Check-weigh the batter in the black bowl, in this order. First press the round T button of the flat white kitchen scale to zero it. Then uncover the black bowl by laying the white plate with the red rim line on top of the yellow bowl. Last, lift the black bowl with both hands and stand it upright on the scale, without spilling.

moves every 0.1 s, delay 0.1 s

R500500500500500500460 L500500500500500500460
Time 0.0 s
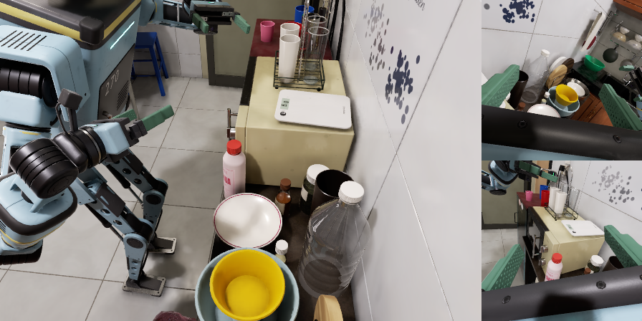C543 R454597389557510582577459452110e378654353 L490587467545507411413481454110e464625581

R503502499500501501460 L503501499500499501460
R508504498501502502460 L507504497501498502460
R518509495502505504460 L515508494503497505460
R529514492502508507460 L524512491504495507460
R538519490503510510460 L531516489505492510460
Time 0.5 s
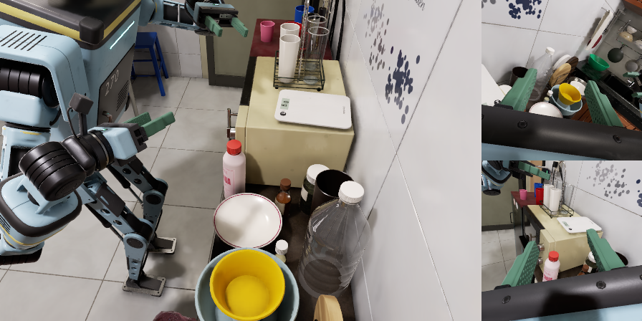C543 R460600387560512579576464447059e378653353 L495589466548512413416478450059e466625579

R543522488504512511460 L535518487506491512460
R545525488505513512463 L535520487506490512463
R545526489505514512500 L533521489506490512500
R543528491504514512500 L528521491506490513500
R541529493504514513500 L524521493506490513500e510498476
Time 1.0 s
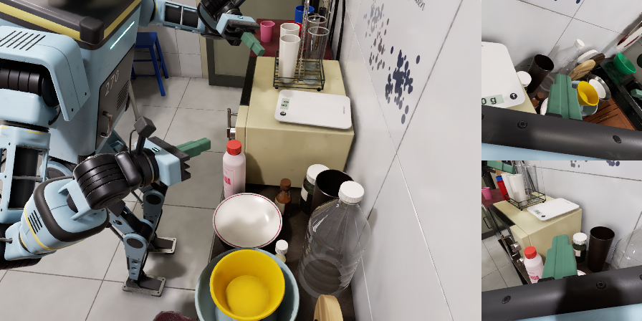C543 R484614382573521565568485428000e381649348 L514600459557533425433467434000e473623567

R539530495504514513500 L519522495507490512500
R537531497504514512500e518497497 L514523497507490512500
R533531499504514512500e519502501 L510522499506490512500
R529531501504514512500e519504504 L508521499506490513500
R523531504505514513500 L508520498506490513500
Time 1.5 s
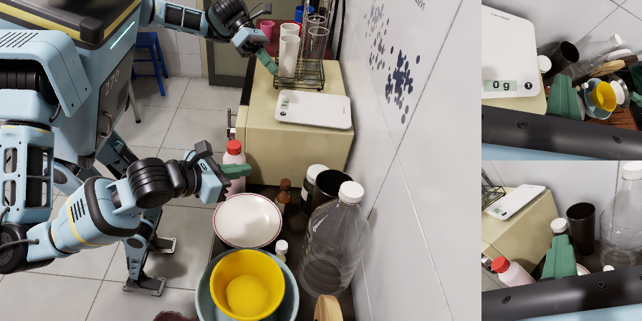C543 R503631380581536547549504413000e390646345 L522612457559555441455462419000e478622556

R519530506505514513500 L510519498507491512500
R515530507504514513500 L511519497507491512500
R512529508504514512500 L510518497506490513500
R508529509504514512500 L509517496506490513500
R504528509504513513500 L508515496506490512500
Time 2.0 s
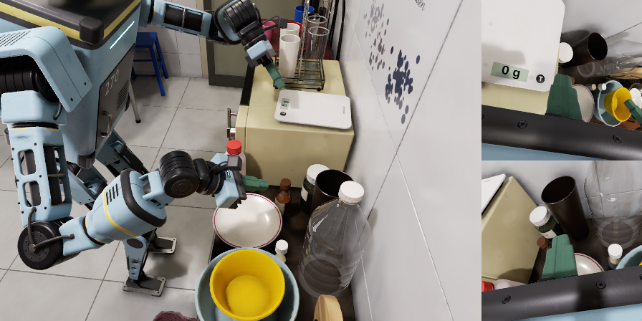C543 R512648384580552529521520404000e399652351 L528623456552575459481464409000e481619545

R501527509504513513500 L506517496506491511500
R499526510504513512500 L505520497505493509500
R497526510504513512500 L505522497503495506500
R497526510504514513500 L505523497502497504500
R499526509505514513500 L503519497
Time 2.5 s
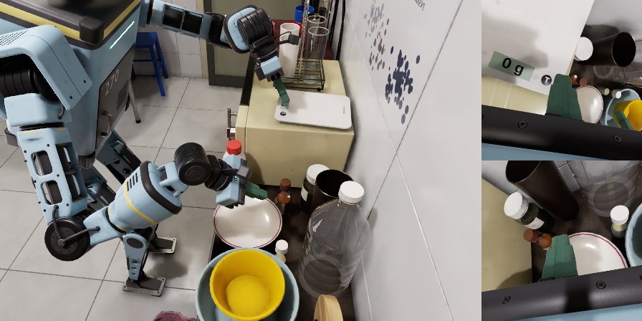C543 R512663389571569514491529405000e406658361 L531633454543586473500470405000e482617535

R501526509505513513500 L502513499
R502528509504512512500 L501507500
R502528508504512512500
R501529507503511511500
R501530506502508508500e506502507
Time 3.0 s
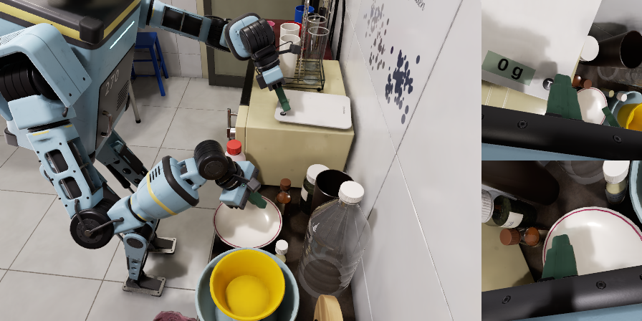C543 R512678394555583504461531413000e413663371 L532638453542587474500471404000e481620534

R501531504502505505500e500500500
R501529501501503502500e496502500
R500523500e495503502
R499515500
R500507500
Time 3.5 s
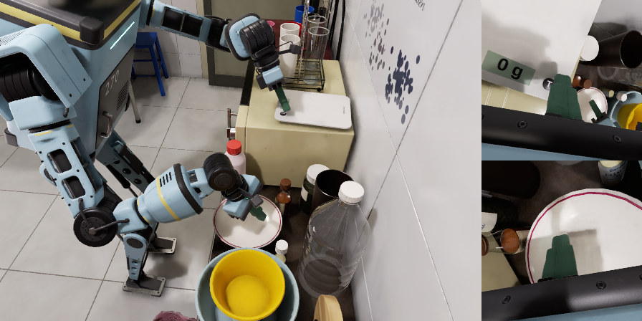C543 R512693395550587502453529417000e413664374 L532638453542587473500471404000e481620534

hold
hold
hold
L500502500
L500504501
L500505501
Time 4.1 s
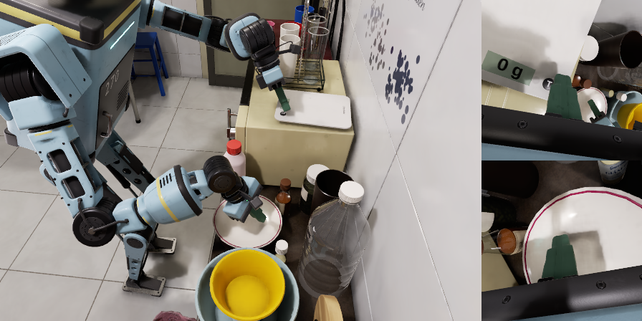C543 R512694395550586502453529417000e413665374 L532639453542587473500471404000e481620534

L500505501
L499505501
L499505501
L500505501
L500506501
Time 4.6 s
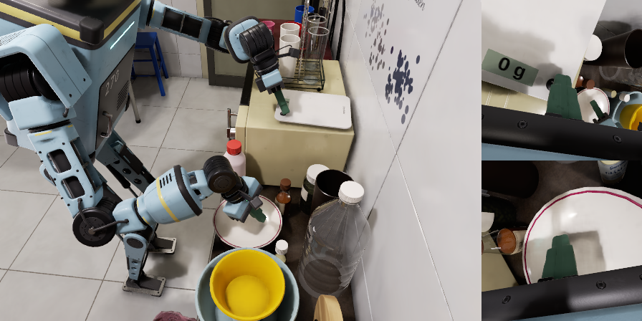C543 R512694395550586502453529417000e413665374 L531641454542587473500471404000e481622535

L500507501
L500500500
hold
hold
hold
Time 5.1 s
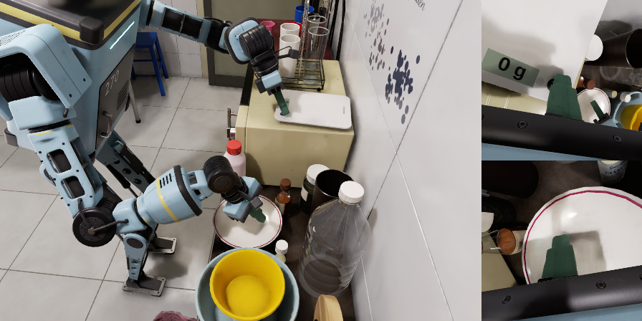C543 R512694395550586502453529417000e413665374 L531642454543586473500471404000e481622535

hold
hold
L500493500
L500487500
L500489500
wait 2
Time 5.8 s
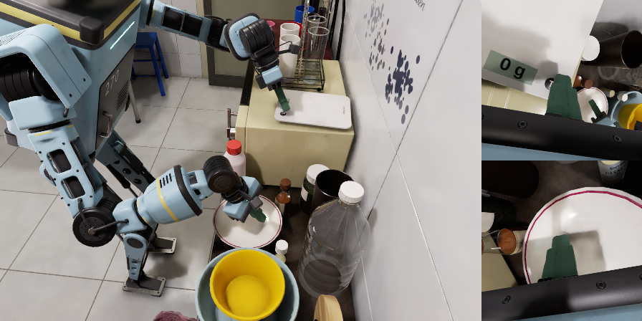C543 R512694395550586502453529417000e413665374 L531638454543587473500471404000e481620535

hold
R500501500
R499503500
R498504500
R499505500
R499505500
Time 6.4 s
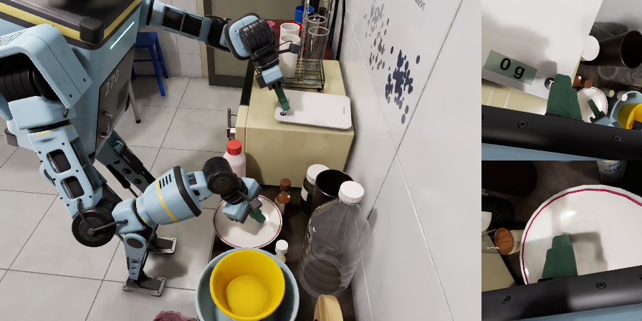C543 R512695395550586502453529417000e412665374 L531638454542587473500471404000e481620535

R499504500
R499504500
R500500500
hold
hold
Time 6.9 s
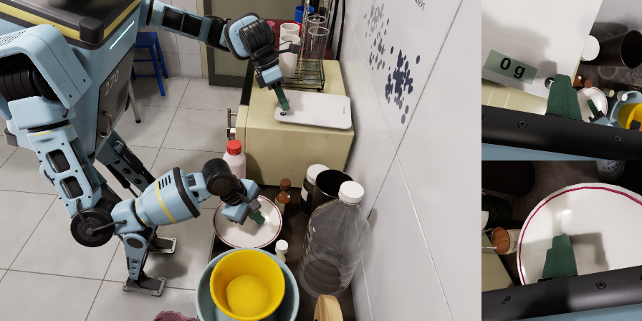C543 R511697395550586502453529417000e411665374 L531638454542587473500471404000e481620535

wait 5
R500501500
R498502500
R496502501
R493503501
R491503501
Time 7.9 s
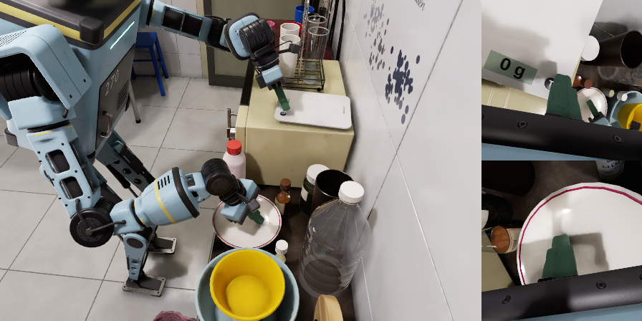C543 R510697395551586502453530417000e411665374 L531638454542587473500471404000e481620535

R490502501
R490502502
R491502501
R492501501
R495501500
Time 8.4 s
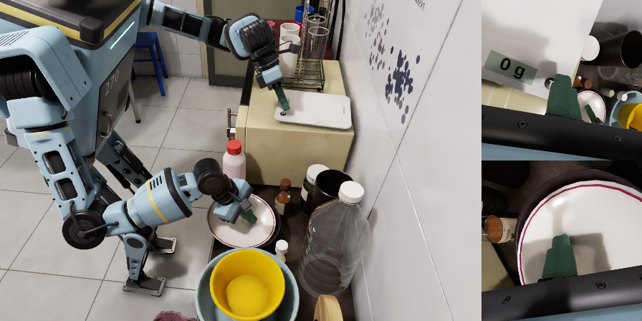C543 R506697396551586502453530417000e406666373 L531638454542587473500471404000e481620535

hold
hold
R498498500501501500500 L495497499499499500536
R496494500503502499500 L489494498497498500500
R493488499506504497500 L479490495494496500500
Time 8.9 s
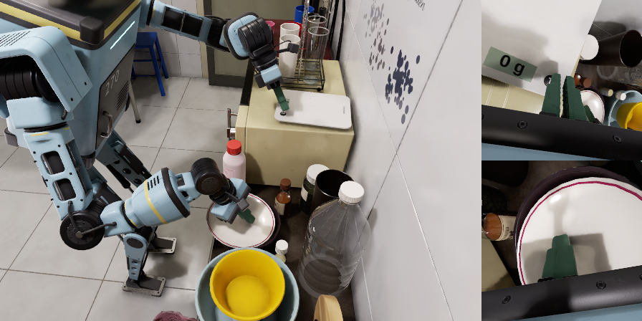C543 R504696396551586503452531418000e405666373 L530637453543586473501469405013e481620535

R490485498509506496500 L470488492492493501500
R485486498511508495500 L462491487491492501500
R482488498513510494500 L457497482490492501500
R480490497514510493500 L455504479489492500500
R480491497514510493500 L455508477489491500500
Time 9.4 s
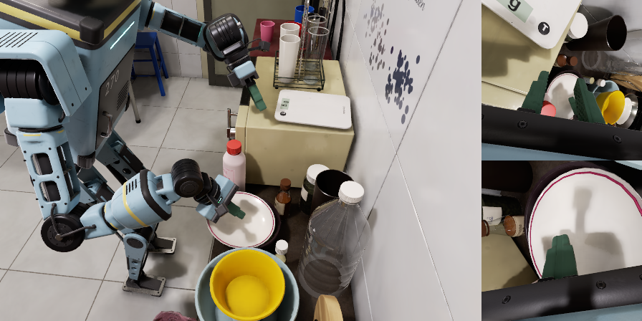C543 R497689395560579511445551434000e394668373 L511634446547581464513454412036e479626534

R479491496513510494500 L455510476489491501500
R479491496513510494500 L457510476489492501500
R479492496513510494500 L459514477490492501500
R479492496514510493500 L463519479490492501500
R478493496514509493500 L470528481489492501500
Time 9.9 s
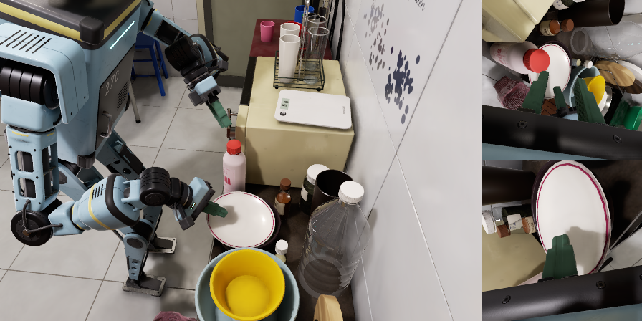C543 R485684394572568518442572461000e374669378 L487641433553573457527437427036e472638524

R477495496513509494527 L476535483489491501500
R477501495512509494500 L482541485489491500500
R478507494511508494500e463490516 L485545487489492500500
R483511495508506496500e473491511 L486546488489492501500
R491513497505505498500e484494508 L488545489490492501500
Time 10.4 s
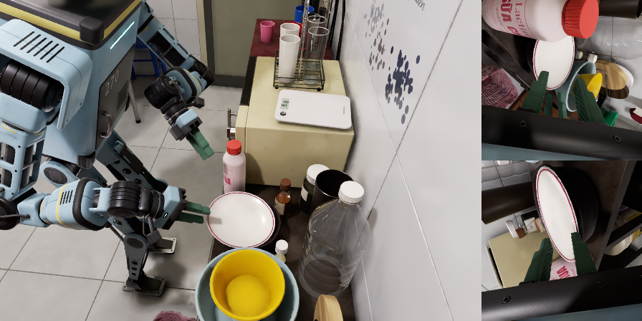C543 R473684391582554520447584489027e353666387 L476662425560564452538424447036e459653522

R498512499e494498505 L490544491491493500500
R501508501501500499500 L492543494493495500500
R501504501 L494539497495496500500
R500501500500500500500 L496532498496497500500
L497522499497498500500
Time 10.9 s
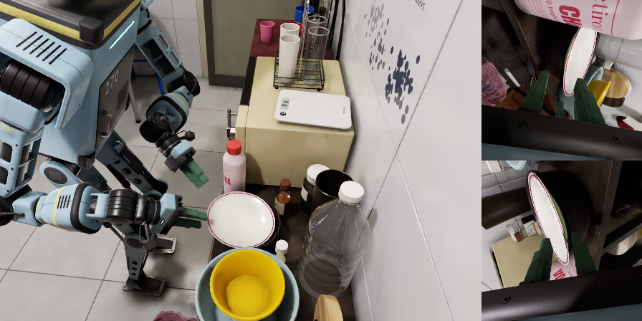C543 R472689391583552519448585493027e349664389 L471685421565557450543418463036e445664524

L498513500498499501500
L500506500
hold
L500500500
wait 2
R502501501
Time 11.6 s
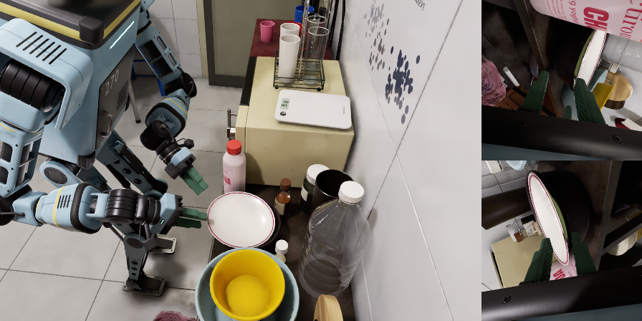C543 R472689391583552519448585493027e349664389 L471691421566556449544417466036e442666525

R504503502
R507505502
R510505503
R511506504
R511506504
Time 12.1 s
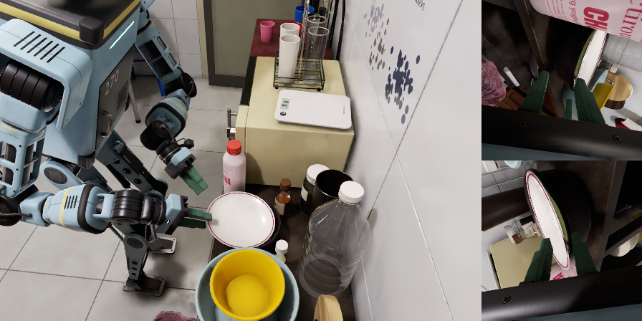C543 R475691392583552519448585493027e353666390 L471691421566556449544417466036e442666525

R508505502
R505503501
R502502501
hold
hold
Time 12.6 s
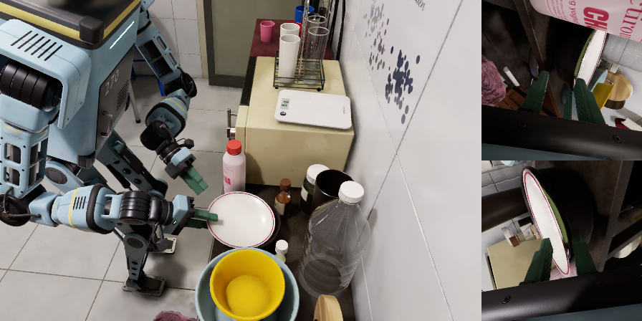C543 R478693393583552519448585493027e356668391 L471690421566556449544417466036e442666525

R500500500500500500473
hold
hold
hold
R500498500
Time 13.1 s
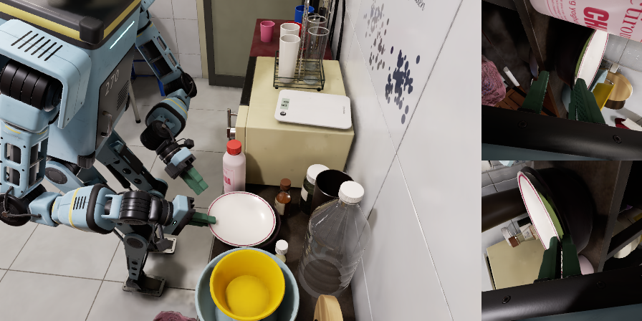C543 R478693393583553519448585493004e356668392 L471691421566556449544417466036e442666525

R500496500
R500493500
R499486500
R498479500
R498473501500500498500
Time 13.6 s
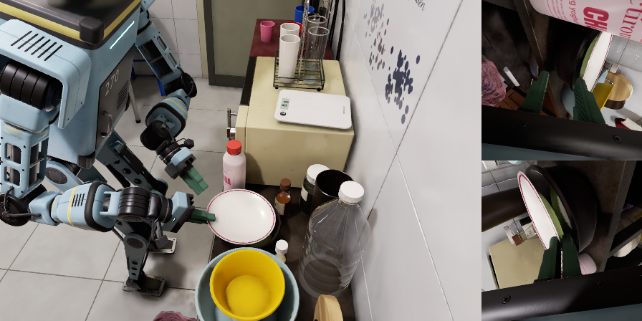C543 R478689393583553519447585493004e357668392 L471690421566556449544417466036e442666525

R499472501e501500495
R499478500
R500486500
R500492500
R500497500
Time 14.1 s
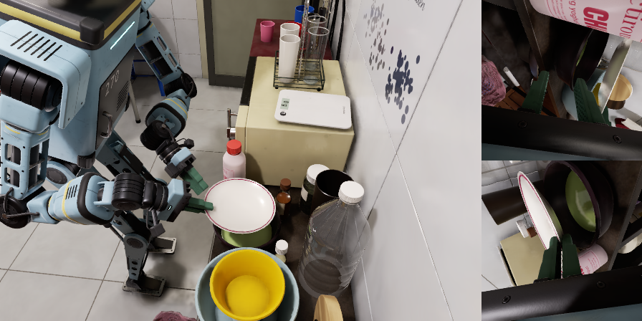C543 R477678393583552519448585493004e358669390 L471690421566556449544417466036e442666525

hold
hold
R500496498501501498500
R501491494501502498500
R501486487500503497500
R501483479500505496500
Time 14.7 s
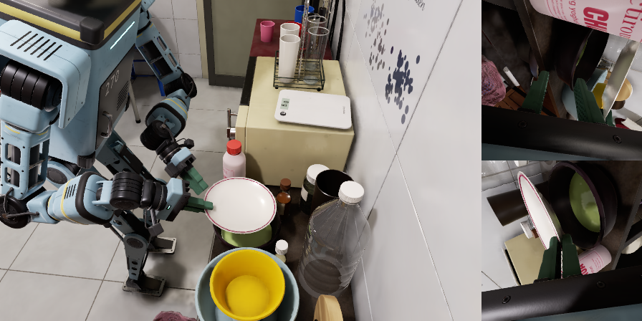C543 R478675391584551517449586494004e358669390 L471690421566556449544417466036e442666525

R501484470501506496500
R502487462501506496500e502495484
R503492457501506497500e502494480
R503496454500506497500e502493480
R503497453500505497500e502493481
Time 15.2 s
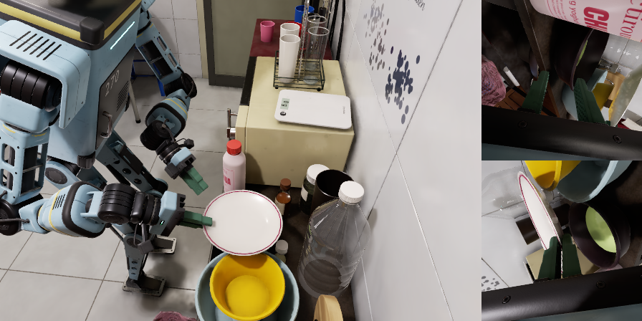C543 R479669371588547508453588501004e359667383 L471691421565556449544417466036e442666525

R502499453500505497500e503493482
R502503455500504497500e503493483
R502507458500503497500e504493484
R502510465500502498500
R502513474
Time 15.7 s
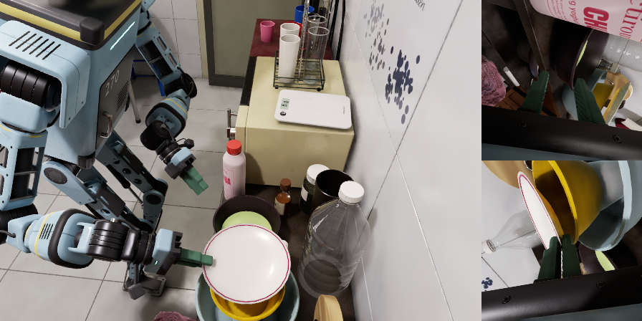C543 R481671347590543502457590504004e360663373 L471690421566556449544417466036e442666525

R501511484
R500509493500501499500
R500506498
R500503500500500500520
hold
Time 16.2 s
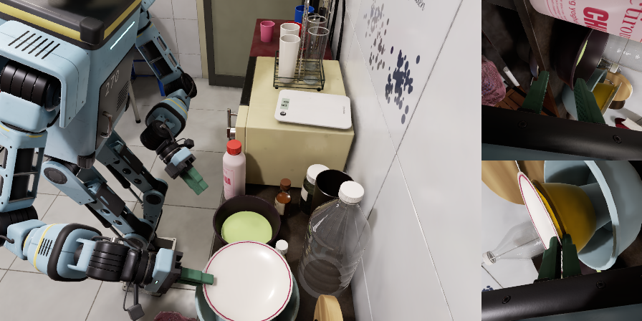C543 R481676341590543502457590505008e361662370 L471690421566556449544417466036e442666525

R500502500
hold
hold
hold
R496499500
R492497501
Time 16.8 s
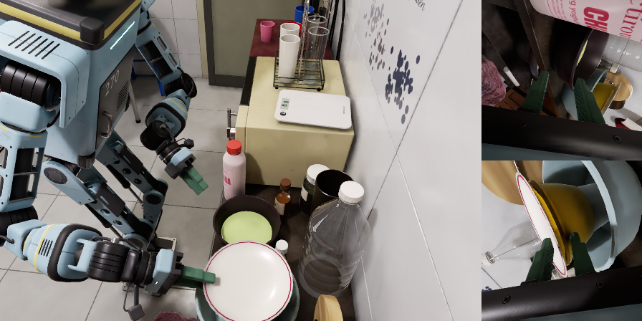C543 R481677341590543502457590505024e361662370 L471691421565556449544417466036e442666525

R487494502499500501500
R484492505498499502508
R485494511497497505500
R489497518495496508500
R494500524492495510500
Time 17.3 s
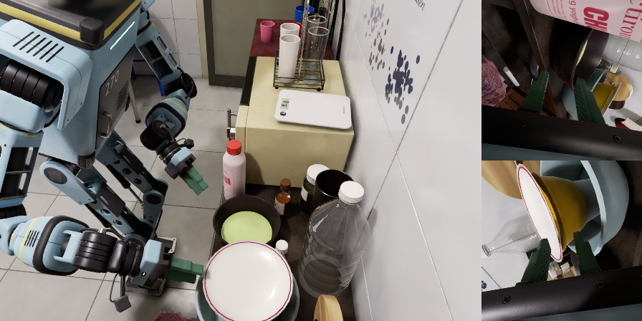C543 R474674344588548502452588500032e355660371 L471690421566556449544417466036e442666525

R499503529491495512500
R501504530491494513500
R501504530491494513500
R502505529491494512500
R503507529491494512500
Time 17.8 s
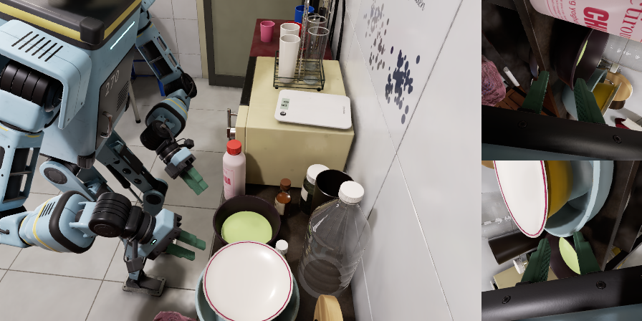C543 R473675360574567501434573480032e358659368 L471691421566556449544417466036e442666525

R505509529491494513500e525500487
R507511529491494513500
R508512529491494513500 L502501498
R508513529491494513500 L504502496500500499500
R508513526492494512500 L509502493499499498500
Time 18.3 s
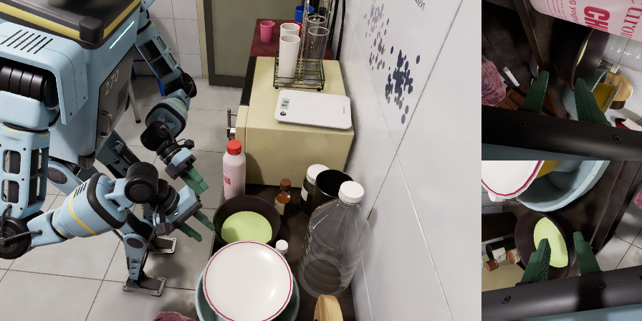C543 R476681376556583494423549460032e372661363 L471691420566556449544417466036e442666525

R507514524493494511500 L512503490
R506515519494496509500 L512504488499500499500
R506514513496497506500e519501500 L511504489499500499500
R504512507498498503500e510496493 L509503492499500499500
R502508502e504495492 L506501495
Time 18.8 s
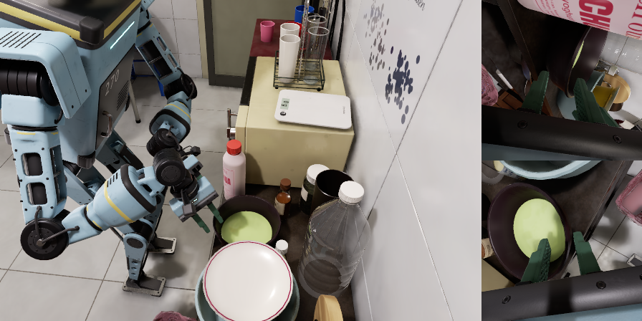C543 R479689386542590488420531449032e388663364 L478693415568553449543415468036e443665520

R500504501e501497496
R500501500
L500500500
hold
R500501500
R501503500 L502501499
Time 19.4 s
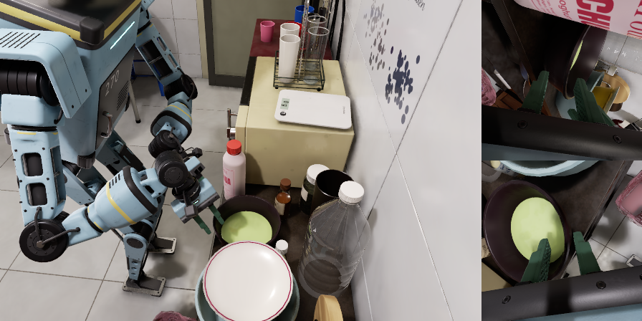C543 R480690386542590488420531449032e389662362 L479693414568553449542415468036e443664519

R503507499 L504503497
R506513498 L507506494
R508518497 L510507491
R509520496 L511508490
R509519496 L511508491500501500500
